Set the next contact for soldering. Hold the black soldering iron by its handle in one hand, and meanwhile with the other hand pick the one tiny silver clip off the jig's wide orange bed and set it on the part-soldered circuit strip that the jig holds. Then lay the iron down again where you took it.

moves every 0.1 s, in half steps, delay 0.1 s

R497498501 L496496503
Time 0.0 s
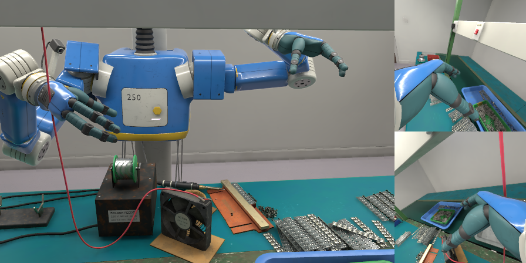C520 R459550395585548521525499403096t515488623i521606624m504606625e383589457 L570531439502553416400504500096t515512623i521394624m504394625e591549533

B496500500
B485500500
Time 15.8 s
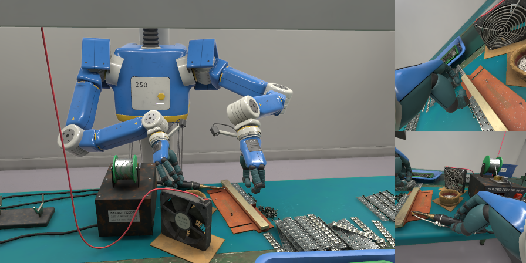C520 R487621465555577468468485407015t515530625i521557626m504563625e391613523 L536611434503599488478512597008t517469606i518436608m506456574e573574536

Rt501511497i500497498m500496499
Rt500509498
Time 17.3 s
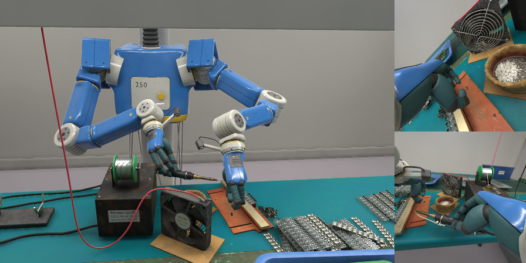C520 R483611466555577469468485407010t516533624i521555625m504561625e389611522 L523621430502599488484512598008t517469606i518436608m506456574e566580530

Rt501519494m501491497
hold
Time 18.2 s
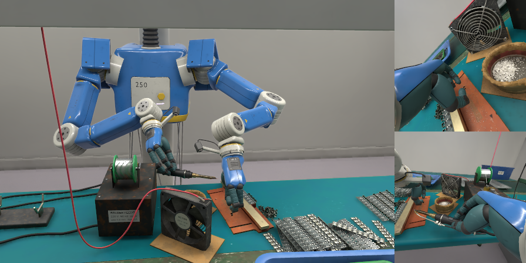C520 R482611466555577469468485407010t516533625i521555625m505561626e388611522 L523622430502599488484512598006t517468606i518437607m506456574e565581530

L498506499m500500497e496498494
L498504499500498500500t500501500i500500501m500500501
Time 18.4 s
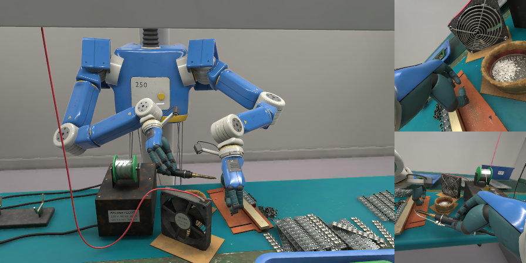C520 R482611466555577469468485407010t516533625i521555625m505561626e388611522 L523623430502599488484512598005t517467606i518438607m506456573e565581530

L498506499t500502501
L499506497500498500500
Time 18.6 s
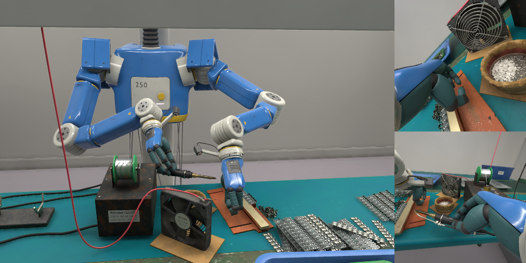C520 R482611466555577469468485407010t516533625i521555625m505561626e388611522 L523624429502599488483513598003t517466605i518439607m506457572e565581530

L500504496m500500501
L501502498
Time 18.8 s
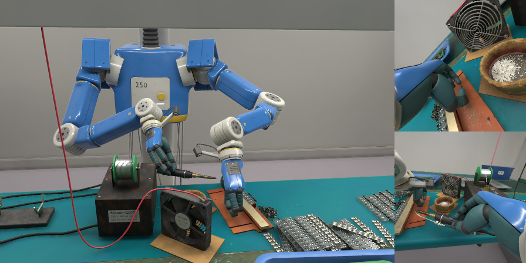C520 R482611466555577469468485407010t516533625i521555625m505561626e388611521 L523625429502599488482512598005t517467606i518438608m506457573e564581529

L501500498
L501502498
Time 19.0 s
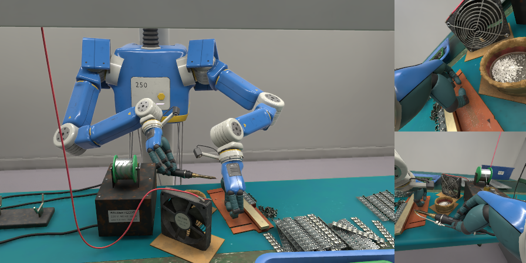C520 R482611466555577469468485407010t516533625i521555625m505561626e388611521 L523625428502599488482512598005t517468606i518438608m506457574e564582529

L501502498
Ri500492497 L501500498
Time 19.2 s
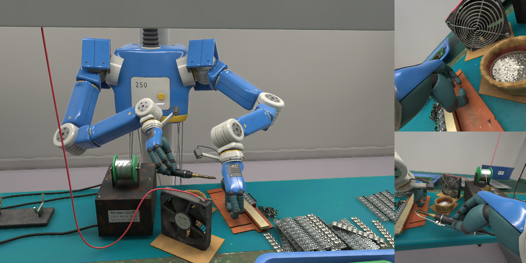C520 R482611466555577469468485407010t516533625i521555625m505561626e388611521 L523626428502599488482512598005t517468606i518438608m506457574e564582529

L503502499
L504504497
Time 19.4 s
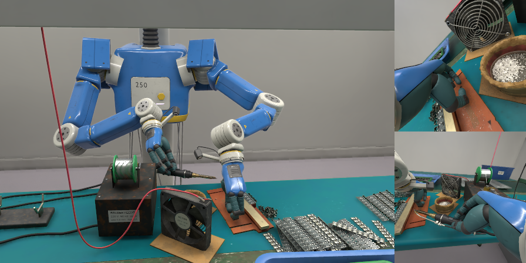C520 R482611466555577469468485407010t516533625i521555625m505561626e388611521 L523626428502599488482512598005t518468606i518438608m506457574e564582529

L499496502
Rm500490495
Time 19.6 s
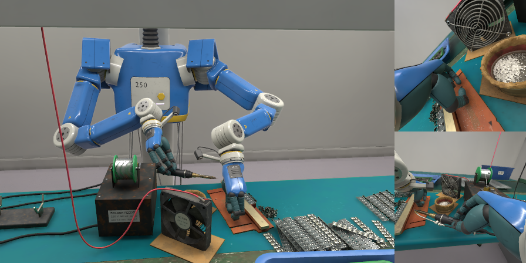C520 R482611466555577469468485407009t516533625i522555625m505562626e388611521 L523626428502599488482513598005t518467606i518438608m506457574e563582529

L496496503t500501501
hold
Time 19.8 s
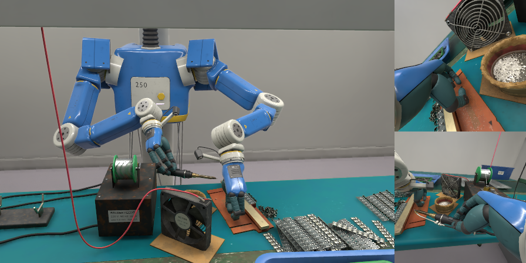C520 R482611466555577469468485407009t516533625i522554625m505561626e388611521 L523626428502599488482512598005t518467606i518438608m506457574e563582529

hold
hold
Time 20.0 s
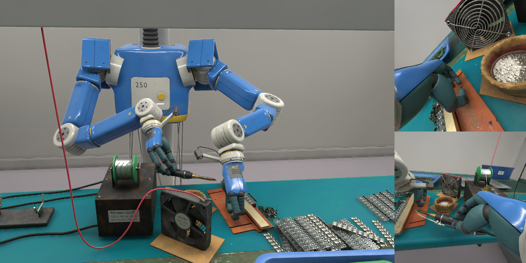C520 R482611466555577469468485407009t516533625i522554625m504561625e388611521 L523626428502599488482512598005t518468606i518438608m506457574e563582529

L498498504
L497496505t500495501i500505500
Lt500495500
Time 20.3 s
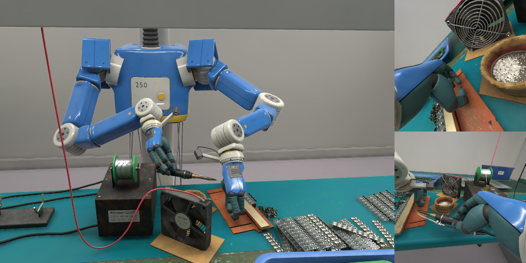C520 R482611466555577469468485407009t516533625i522554625m504561625e388611521 L523626428502599488482512598005t518467606i518438608m506457574e564582529

Li501505500
Li501505500
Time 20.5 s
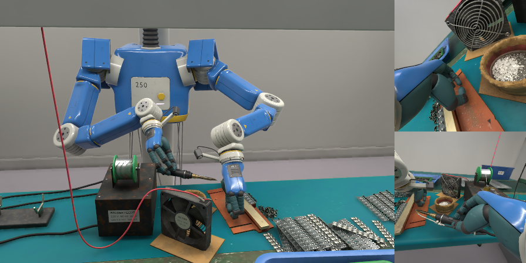C520 R482611466555577469468485407009t516533625i522554625m504561625e388611521 L523626428502599488482512598000t518464606i518442608m506457574e564582529

Li501505500
Lt500503500i500501499
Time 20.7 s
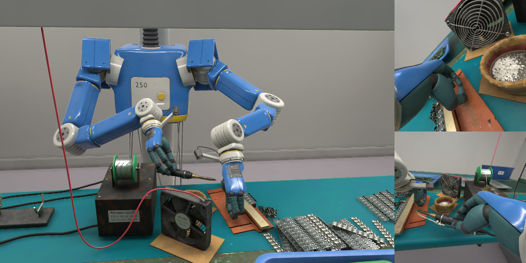C520 R482611466555577469468485407009t516533625i522554625m504561625e388611521 L523626428502599488482512598000t518463606i519445608m506457574e564582529

Rt500519493i499493498 Lt500501499i500502498m500500499
Lt500498498i500502498m500500497
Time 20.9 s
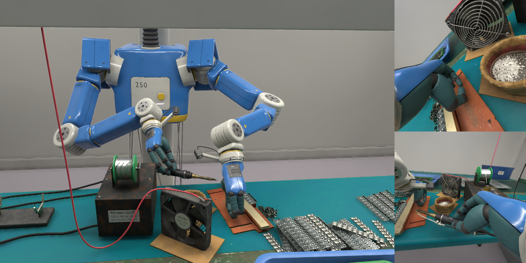C520 R482611466555577469468485407009t516533625i522554625m504561625e388611521 L523626428502599488482512598000t518464606i519446608m506457574e564582529

Li500504499
Lm500500497
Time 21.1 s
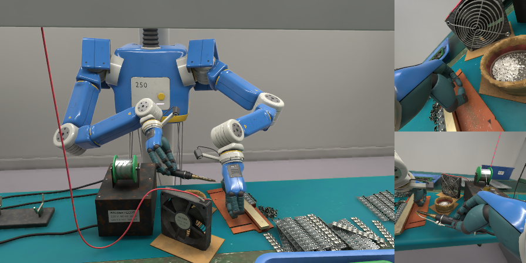C520 R482611466555577469468485407009t516533625i522554625m504561625e388611521 L523626428502599488482512598000t517464606i519446607m506457572e564582529

Lt501497499m500500497
L497492501m500500497
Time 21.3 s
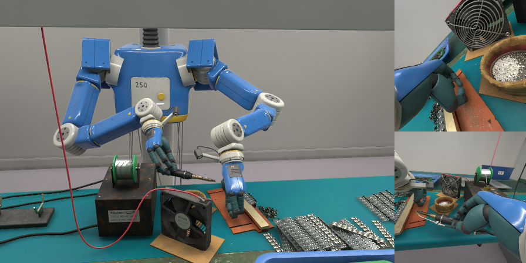C520 R482611466555577469468485407009t516533624i522554625m504561625e388611521 L523626428502599488482512598000t517465606i519447608m506457570e564582529

L499486502m500500497
L499480502t501495498m500500497
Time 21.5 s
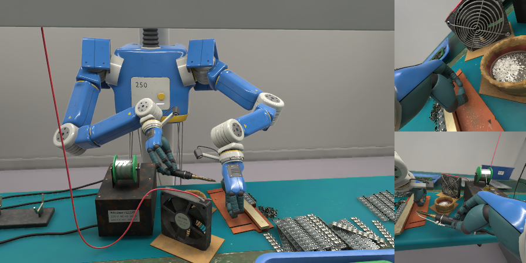C520 R482611466555577469468485407009t516533624i522554625m504561625e388611521 L523626428502599488482512598000t518465606i519447608m507457568e564582529

L499474502
L496472503i501504498m500499498
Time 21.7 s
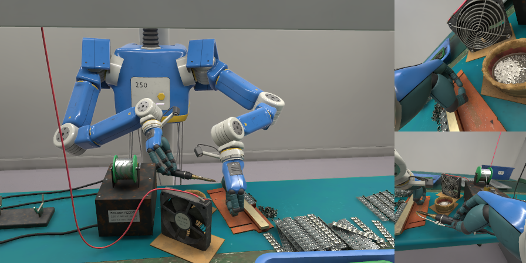C520 R482611466555577469468485407009t516533624i522554625m504561625e388611521 L523624428502599488482512598000t518465606i519447608m507457567e564581529

L496472503
L496480503
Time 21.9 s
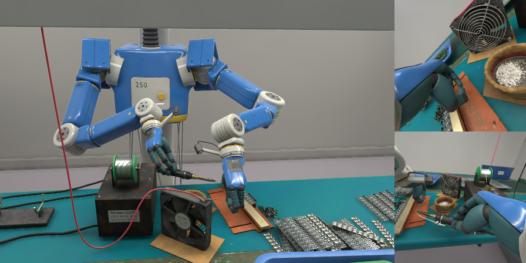C520 R482611466555577469468485407009t516533624i522554625m504561625e388611521 L523622428502599488482512598000t518465606i519447608m507456565e564580529

hold
hold
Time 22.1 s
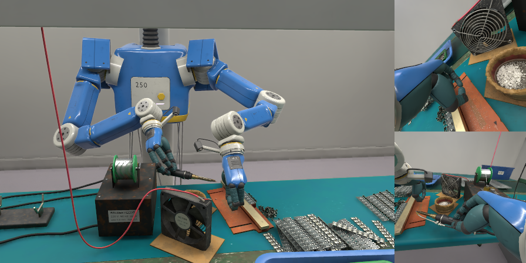C520 R482611466555577469468485407009t516533624i522554625m504561625e388611521 L523620428502599488482512598000t518464606i519447608m507456565e564580529

hold
L504492511500496500500
L510486525500490500500
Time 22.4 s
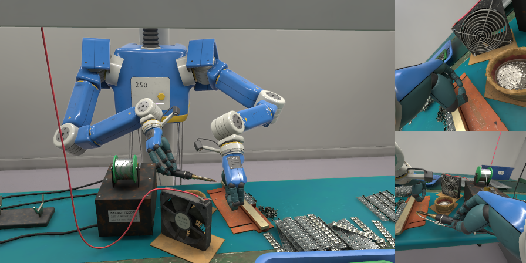C520 R482611466555577469468485407009t516533624i522554625m504561625e388611521 L523620428502599488482512598000t518464606i519447608m507456565e564580529

L524486549500480500500
L533488571500474500500
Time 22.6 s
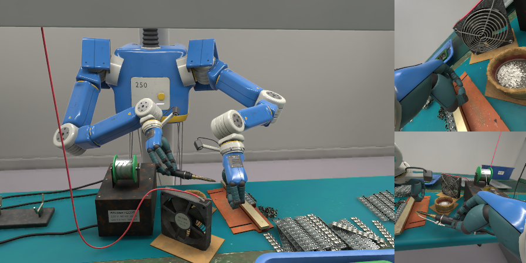C520 R482611466555577469468485407009t516533624i522554625m504561625e388611521 L524619430502599488480512597000t518464606i519447608m507456565e565579530

L541498586500470500500
L541504586500470500500
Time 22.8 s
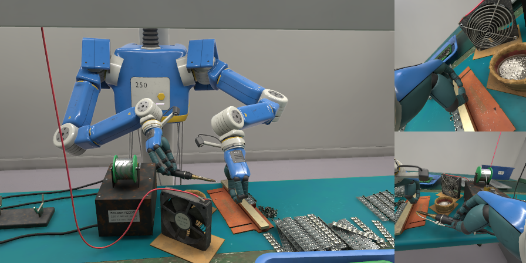C520 R482611466555577469468485407009t516533624i522554625m504561625e388611521 L528618438504599488469512594000t518464606i519447608m507456565e571579536

L528514562501476498500e524500533
L513516533501484498500
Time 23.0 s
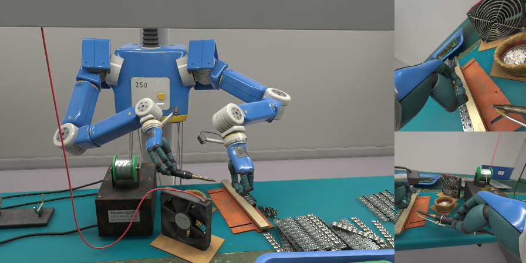C520 R482611466555577469468485407009t516533624i522554625m504561625e388611521 L531619444504599488462513592000t518464606i519447608m507456565e573579539

L502514510501492498500
L499506502
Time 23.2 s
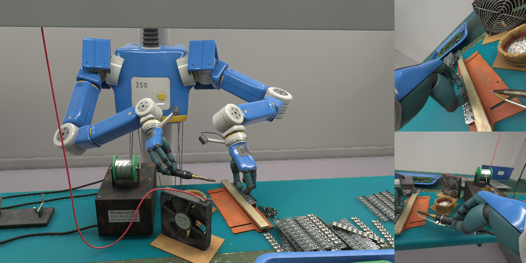C520 R482611466555577469468485407009t516533624i522554625m504561625e388611521 L533621448506599488457513589000t518464606i519447608m507456565e574579541

Rt499519493
L499498502t500497499i500503498
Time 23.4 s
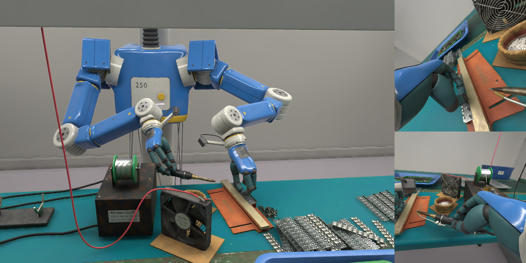C520 R482611466555577469468485407009t516533624i522554625m504561625e388611521 L533622448506599489456513589000t518464606i519447608m507456565e574580541

Lt500499500i500501500
L497496501t500501500i500499500
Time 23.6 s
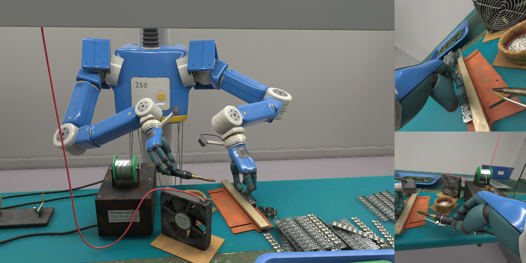C520 R482611466555577469468485407009t516533624i522554625m504561625e388611521 L534622448506599489456513589000t518465606i519447608m507456565e574580541

L497492501t500503500i500497500
L497490501t500506500i500494500
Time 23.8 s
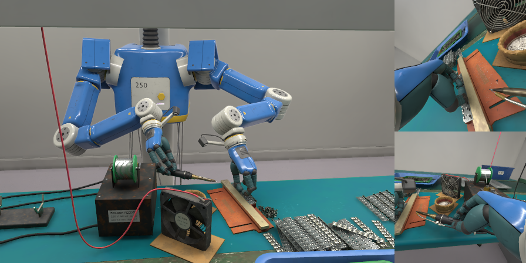C520 R482611466555577469468485407009t516533624i522554625m504561625e388611521 L534622448506599489456513589000t518465606i519447608m507456565e574580541

Lt500504500i499491500m500501504
Lm500500506
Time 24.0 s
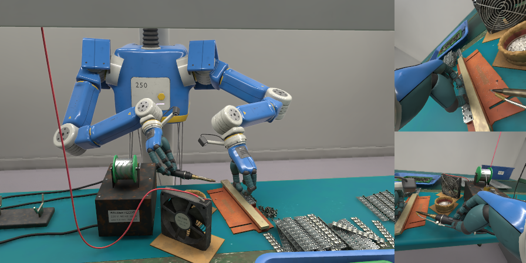C520 R482611466555577469468485407009t516533624i522554625m504561625e388611521 L533622448506599489456512589003t518467606i519444608m507456565e574580540

Lm500500506
Lt500499500m500500505
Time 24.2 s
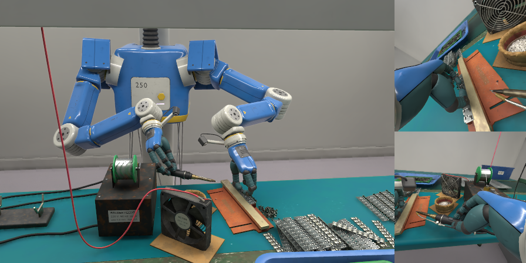C520 R482611466555577469468485407009t516533624i522554625m504561625e388611521 L533621448506599489456512589007t518469606i518438608m507456569e574580540

hold
R501498503 L499492502m500500502
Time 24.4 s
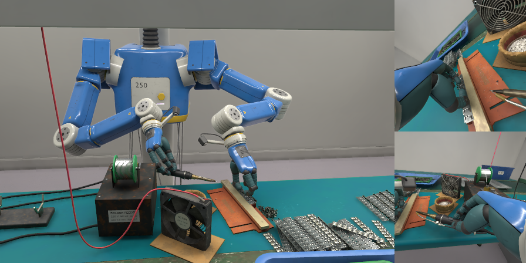C520 R482611466555577469468485407009t516533624i522554625m504561625e388611521 L533621448506599489456513589008t518469606i518437608m507456572e574580540

R504502500 L498484504
R512510499 L500470509496502500500i500501500
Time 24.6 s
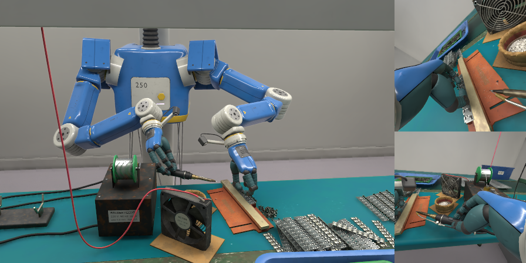C520 R482611466555577469468485407009t516533624i522554625m504561625e388611521 L533621448506599489456512589007t518469606i518437608m507456573e574580540

R520518496 L503452517488506497500
R522526495 L507446528479512492500t499512501i498489499
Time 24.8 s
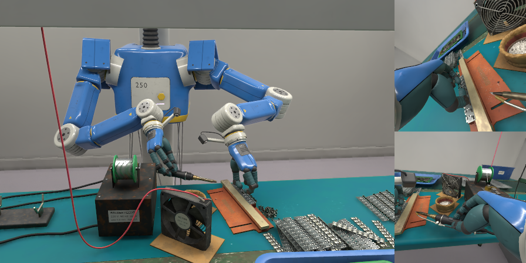C520 R483612466555577469468485407009t516534624i522554625m504561625e389611522 L533619448506599488456513589007t518468606i518437608m507456574e574579541

R519534498 L510446536471516491500t497517507i497481507
R511534501 L511454543469516490500t496519509i498483507
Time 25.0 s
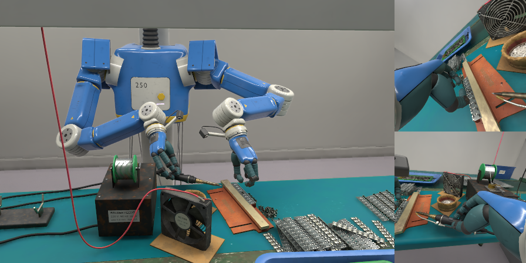C520 R485614465555577469468485407009t516534624i522554625m504561625e391612522 L534614450507598482459519589010t517471607i518435608m507456574e577576544

R504526502 L510456544468518489500t498512506i499489506
R499514502 L510460544468518489500t500507503
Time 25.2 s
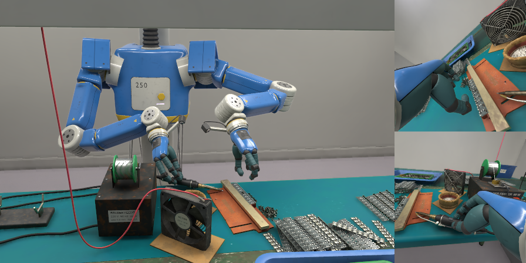C520 R487619465555577469468485407009t516534624i522554625m504561625e392614523 L536609455510595469466533588034t515486614i515419615m507456574e583572554

R497506501 L511460543468518489500
L512462541469518490500t500501501i500499501e525452569
